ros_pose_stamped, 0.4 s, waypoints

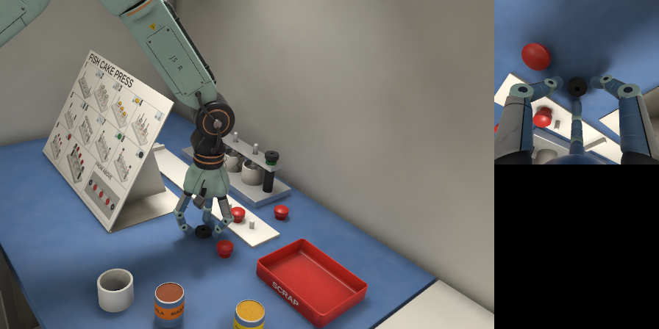R 454 -172 26, -1 1 -100, -26 96 1, 46, tips 0 -32 146, 28 16 146, -26 15 146. Base. Camera -19 -799 595, 60 65 -47, 76 -64 9
pose: {position: {x: 0.4538, y: -0.1719, z: 0.0259}, orientation: {x: 0.132, y: -0.991, z: -0.003, w: 0.003}}
gripper: {position: 0.0465}
thumb: {thumb_x: 0.0000, thumb_y: -0.0320, thumb_z: 0.1464}
index: {index_x: 0.0277, index_y: 0.0158, index_z: 0.1463}
middle: {middle_x: -0.0257, middle_y: 0.0152, middle_z: 0.1464}
base: {forward: 0.0000, left: 0.0000, turn_left: 0.000}

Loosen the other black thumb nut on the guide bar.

pose: {position: {x: 0.4975, y: -0.1634, z: 0.0916}, orientation: {x: 0.056, y: -0.998, z: -0.003, w: 0.004}}
gripper: {position: 0.0601}
thumb: {thumb_x: 0.0000, thumb_y: -0.0388, thumb_z: 0.1462}
index: {index_x: 0.0329, index_y: 0.0190, index_z: 0.1461}
middle: {middle_x: -0.0333, middle_y: 0.0197, middle_z: 0.1461}
base: {forward: -0.0001, left: -0.0001, turn_left: 0.000}
